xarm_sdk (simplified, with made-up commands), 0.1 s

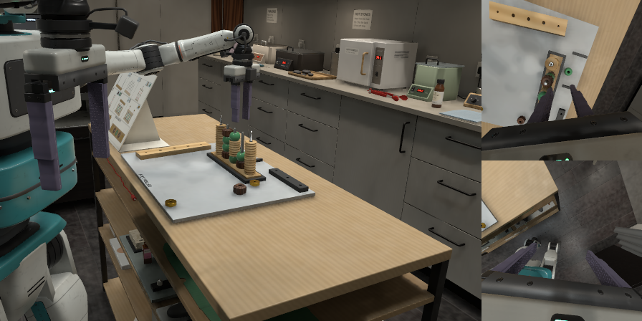R 318 -195 274, 0 0 -100, 0 -100 0, 128. L 411 625 166, 0 0 -100, 46 89 0, 44. Base. Camera 655 -749 493, -16 93 -32, 98 18 3
right.set_servo_cartesian([317.8, -194.6, 273.8, -180.0, 0.0, 0.0])
right.set_gripper_position(850)
left.set_servo_cartesian([410.6, 624.9, 165.6, -179.9, 0.0, 152.8])
left.set_gripper_position(292)
base.move(0.0, 0.0, 0.0)

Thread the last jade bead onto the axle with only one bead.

right.set_servo_cartesian([317.5, -194.7, 274.0, -180.0, 0.0, 0.0])
left.set_servo_cartesian([407.9, 635.9, 161.6, -179.9, 0.0, 161.8])
base.move(-0.1, 0.0, 0.0)
